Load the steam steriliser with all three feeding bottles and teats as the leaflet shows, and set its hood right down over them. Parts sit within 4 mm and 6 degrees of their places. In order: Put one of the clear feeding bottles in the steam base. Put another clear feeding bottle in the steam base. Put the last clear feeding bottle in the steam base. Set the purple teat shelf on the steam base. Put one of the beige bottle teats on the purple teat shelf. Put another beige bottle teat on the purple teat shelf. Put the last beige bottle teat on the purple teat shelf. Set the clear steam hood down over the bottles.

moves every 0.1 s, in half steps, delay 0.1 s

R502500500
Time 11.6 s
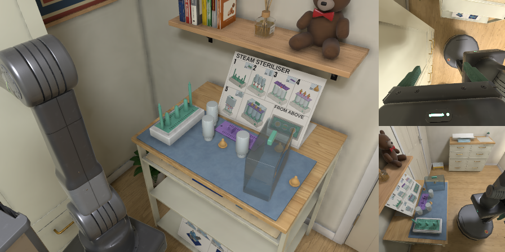C540 R387655441500600500588500453110e434563369

B501500497
B504499488
B509499475
B513498462
R502500502 B517498451
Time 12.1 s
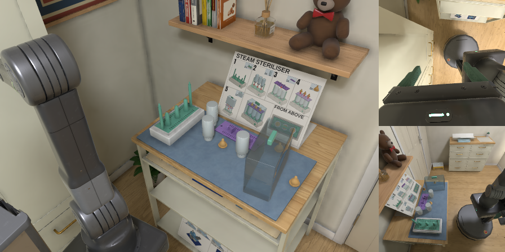C540 R395655446500600500585500447110e437563371

B520497442
B523496435
B525495429
B526495424
B526496422
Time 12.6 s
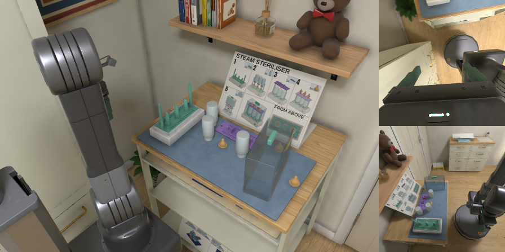C540 R422655459500600500572500430110e445563376

B526496423
B525495426
B524495431
B521496438
B518498447
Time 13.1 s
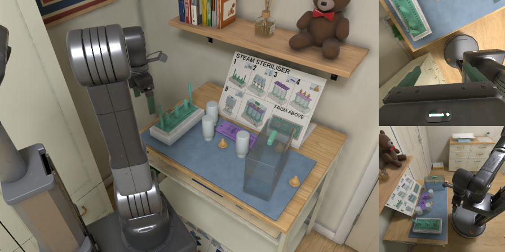C540 R459655466500600500550500413110e458563379

B515498457
B511499468
B507499480
hold
hold
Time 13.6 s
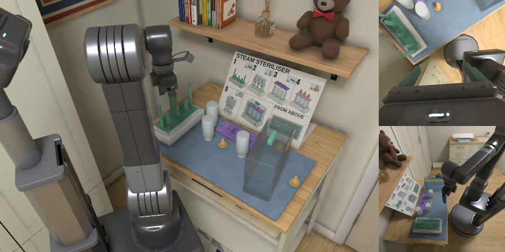C540 R476655466500600500538500408110e466563380

hold
hold
hold
R510508507500496500500
R521518518500492500472
R538536535500486500500
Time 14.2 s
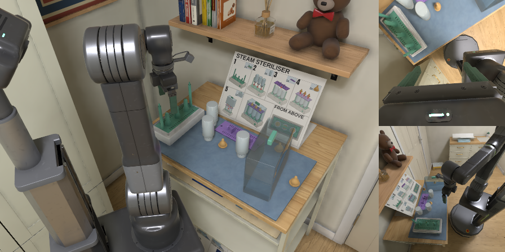C540 R476656466500600500540500408110e466563381

R553552548500480500500
R560564557500478500500
R560566557500478500500
R560566555502476500500
R560566555502476498500
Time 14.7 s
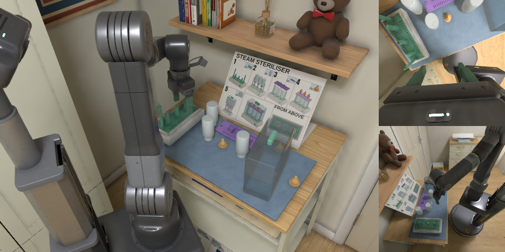C540 R489670479499600499555500416082e467565403

R560566555502476498500
R560566555500478498500
R558566554500478500500
R552564550502478500500
R541548537502484498500
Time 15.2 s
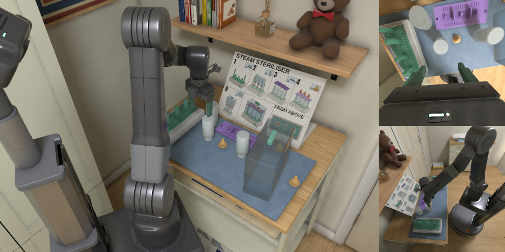C540 R506690496499600499573500432082e476575432

R526530522502490498500
R511514509
hold
hold
R498498498500500500500
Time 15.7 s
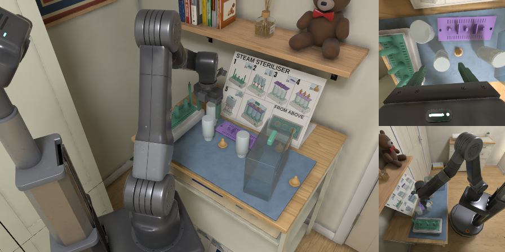C540 R511696500500600500577500437082e479578437

hold
R500504498
R498514498
R496530496
R496546496
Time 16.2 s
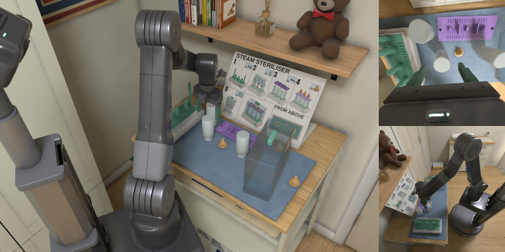C540 R511700500500600500577500437082e479579439

R498550496
R498546498
R500534498
R500520498
R500510498500500500460
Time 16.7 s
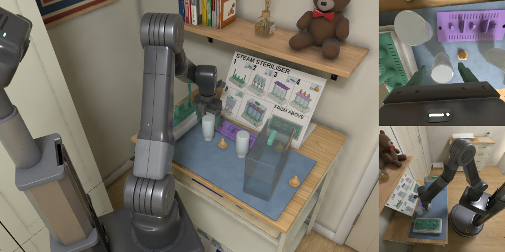C540 R510711500500600500577500437082e480583445

R498504498500500500460
R498502498500500500460
hold
R500498498500500500460
R500498498500500500490
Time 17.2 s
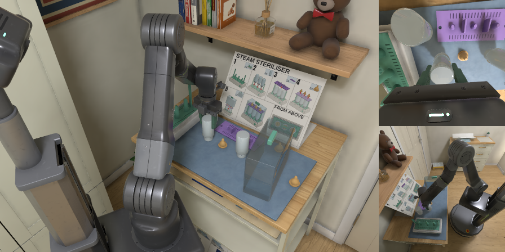C540 R510711500500600499577500437049e481584446

R500498498500500500490
R500498498500500500490
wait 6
R498498496
hold
hold
R500498498
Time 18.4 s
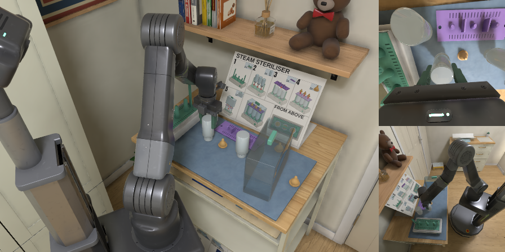C540 R510711500500600499577500437048e480584446

hold
R500496498
R500482498
R498462498
R494434506
R487412517
R475408534
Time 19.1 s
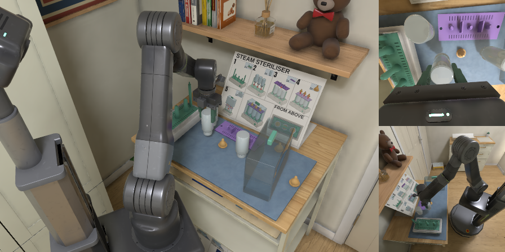C540 R510701501500600499577500437048e479581441

R466414548
R457424561
R453434567
R451440571
R450442573502498500500
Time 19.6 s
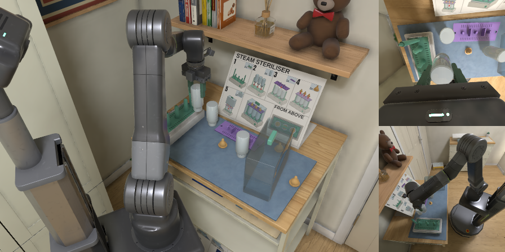C540 R499680516500600499577499437048e473578438

R450444573
R453448569
R462462553
R476476532
R489488515
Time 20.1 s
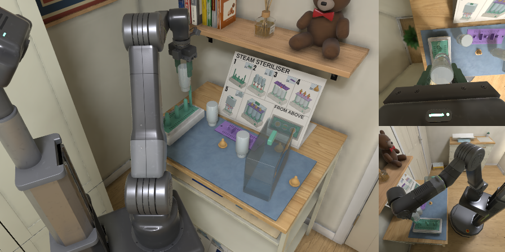C540 R487668534500600499578500437048e468583446

hold
hold
hold
hold
R500514496498500500500
R502536496
